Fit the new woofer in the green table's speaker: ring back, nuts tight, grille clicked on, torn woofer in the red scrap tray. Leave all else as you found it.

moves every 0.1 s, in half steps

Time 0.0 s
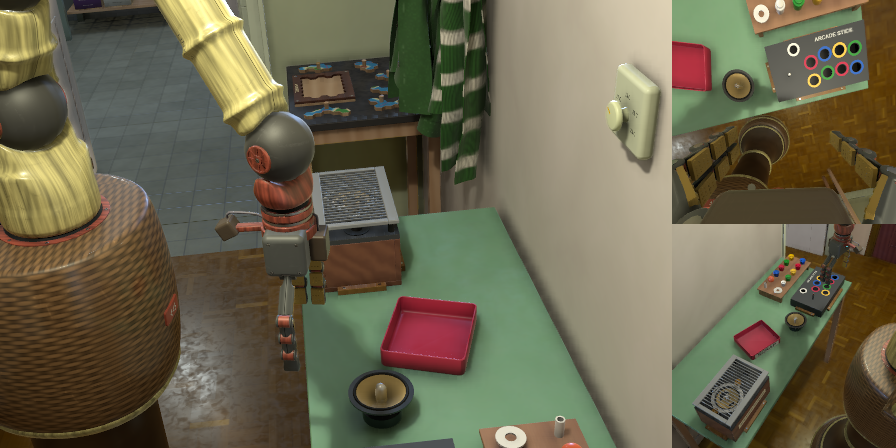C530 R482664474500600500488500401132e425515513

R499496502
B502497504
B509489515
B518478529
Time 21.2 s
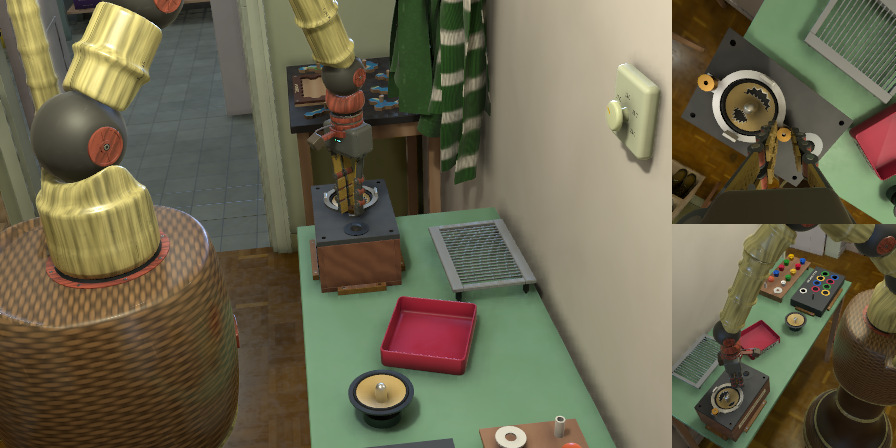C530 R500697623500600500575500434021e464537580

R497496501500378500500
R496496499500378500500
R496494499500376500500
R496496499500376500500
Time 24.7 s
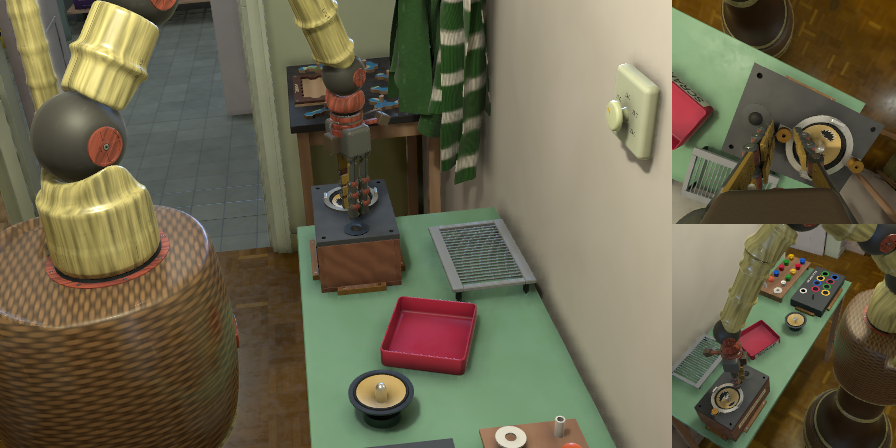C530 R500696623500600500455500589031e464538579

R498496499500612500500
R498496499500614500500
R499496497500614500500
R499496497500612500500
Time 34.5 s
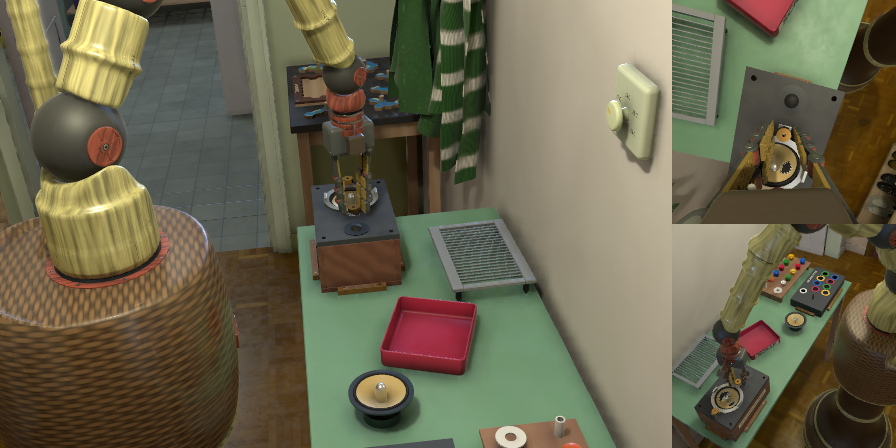C530 R500696623500600500403500474032e462539577

R498496499501620498500
R498496499500614500500
R497498498500576500500
hold
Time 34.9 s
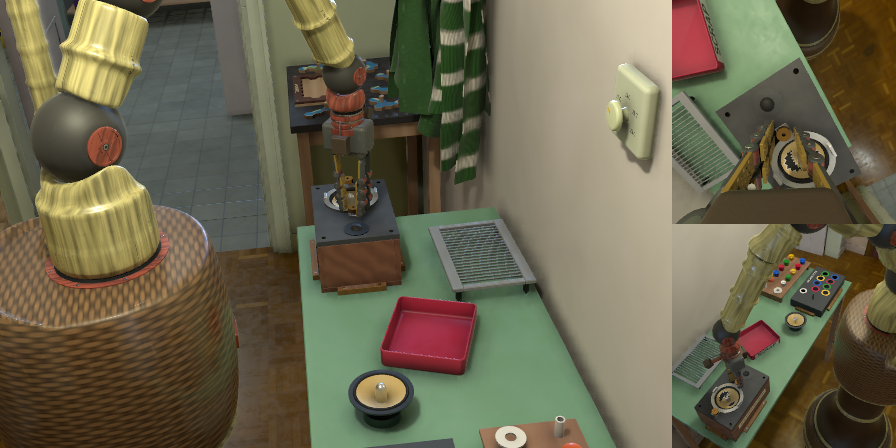C530 R500696623500600500411500545032e462539577

hold
hold
hold
hold
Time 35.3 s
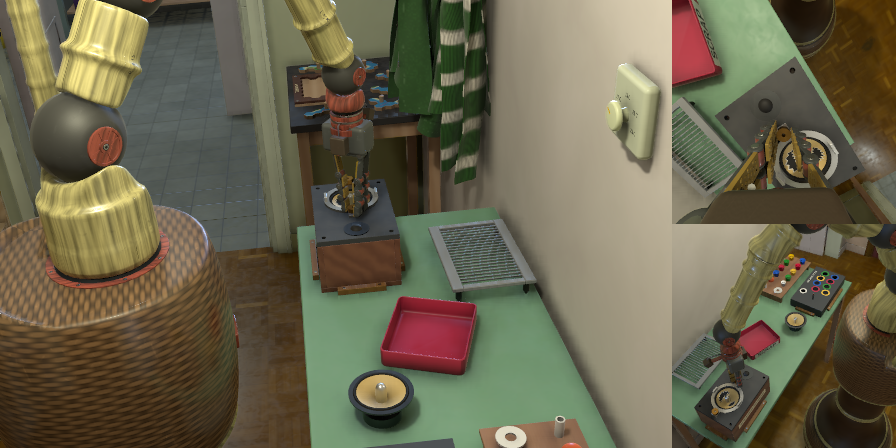C530 R500696623500600500411500546021e462539577

hold
R499496497500454500500
R499496497500408500500
R499496497500382500500
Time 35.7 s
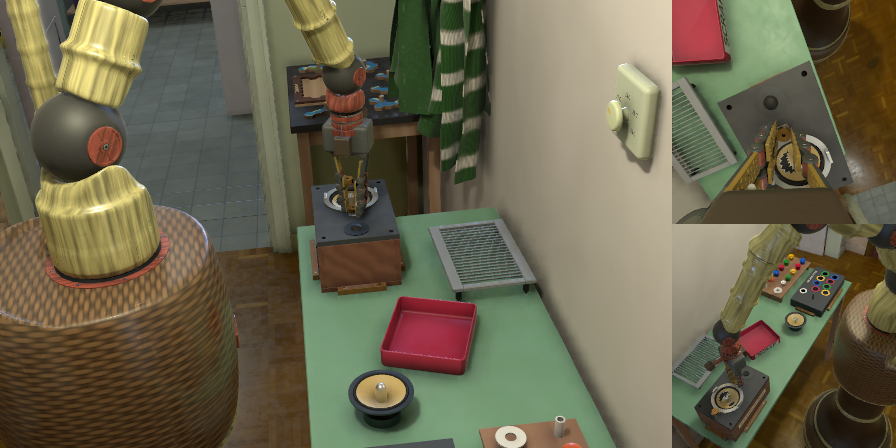C530 R500696623500600500402500519021e462539577

R499496497500380500500
R499496497501378498500
R499496497501378498500
R498496499500378500500
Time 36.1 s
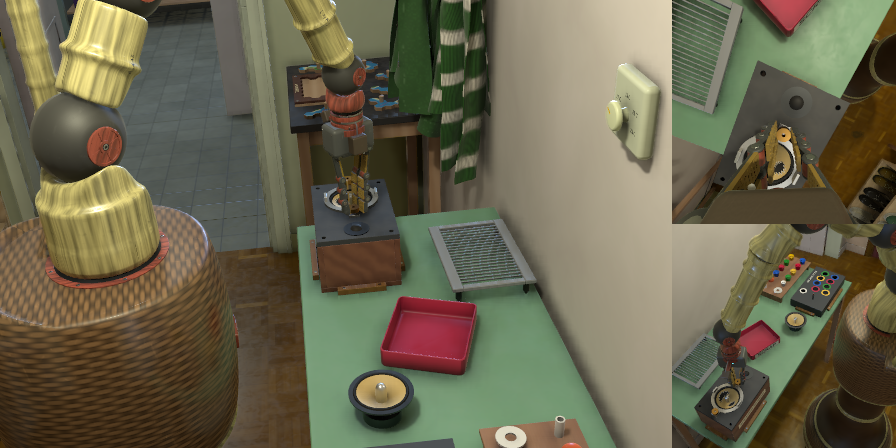C530 R500696623500600500420500440021e462540577

R498496499500380500500
R498496499501380498500
R498496499501380498500
R498496499500378500500
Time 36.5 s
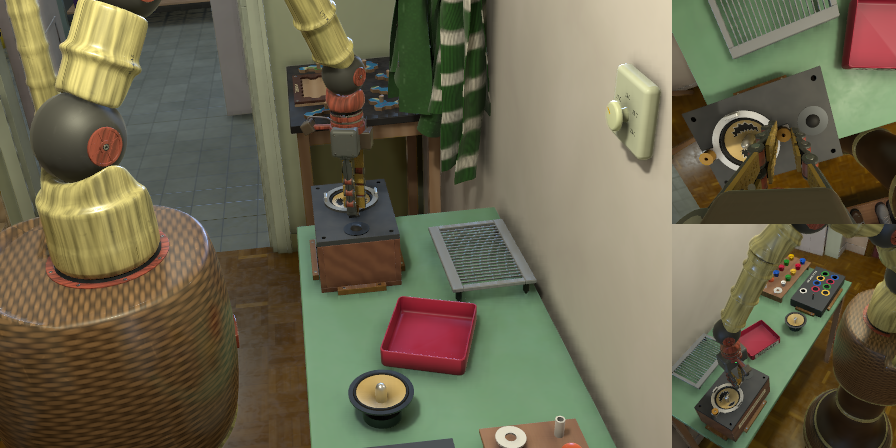C530 R500696623500600500490500400020e462540577

R498496499500378500500
R498496499500378500500
R498496499500378500500
R497496498500380500500
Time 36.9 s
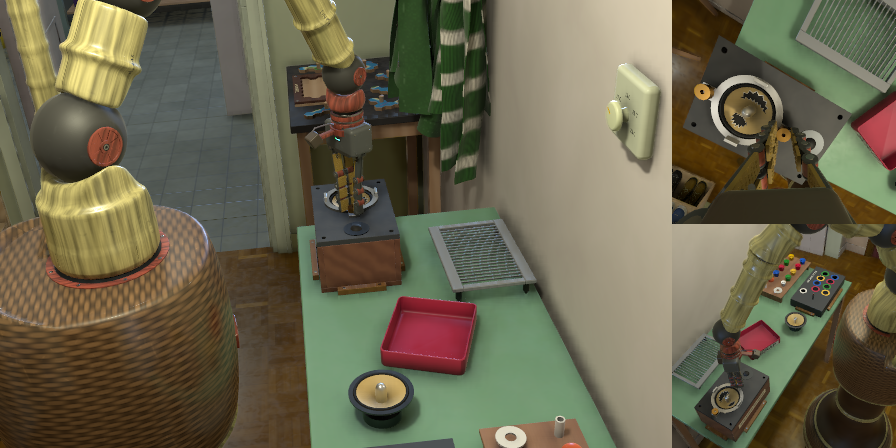C530 R500696623500600500567500426020e462540577

R497496498500380500500
R497496498500378500500
R497496498500378500500
R497496498500378500500
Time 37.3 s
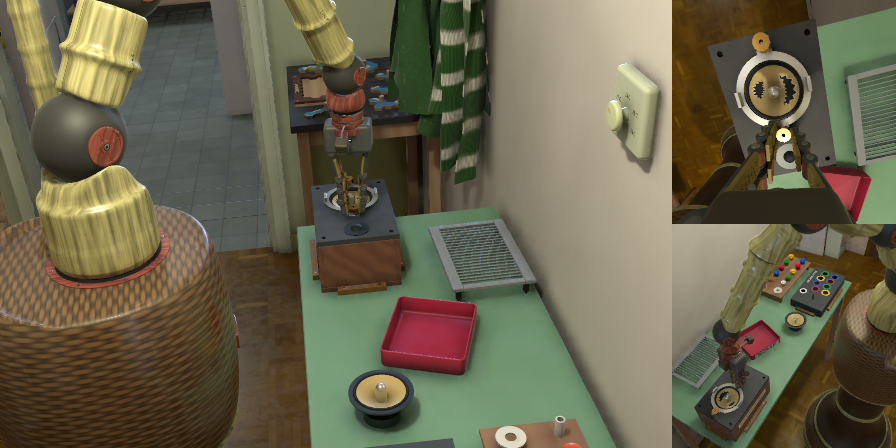C530 R500696623500600500600500500020e462540577

R497494498500380500500
R497494498500380500500
R497494498500380500500
R497492498500378500500
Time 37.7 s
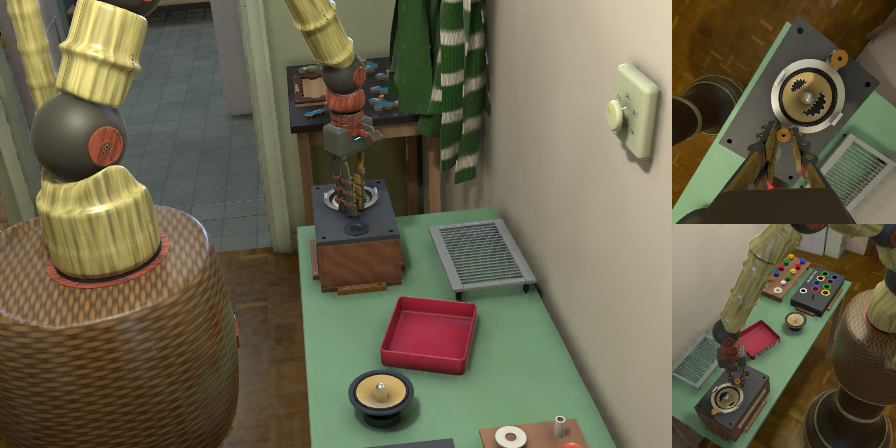C530 R500696623500600500567500574020e461540577

R497492498500378500500
R498492496500378500500
R498490496500380500500
R498490496500380500500
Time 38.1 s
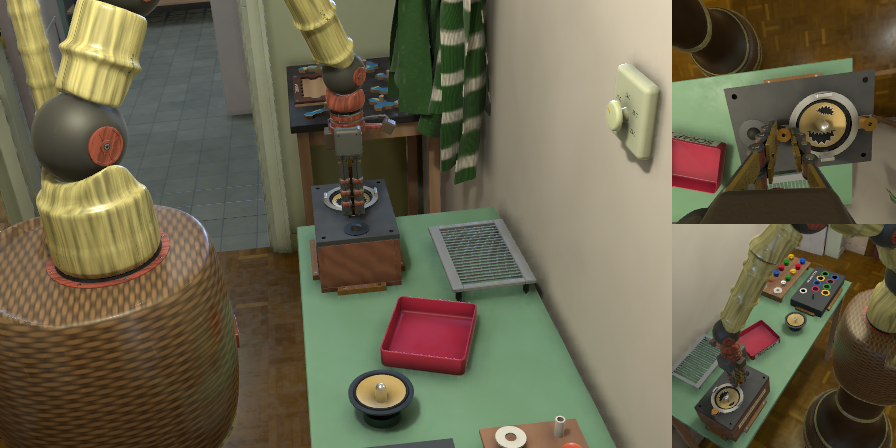C530 R500696623500600500490500600020e461540576

R498488496500386500500
R498488496500424500500
R498488496500468500500
hold
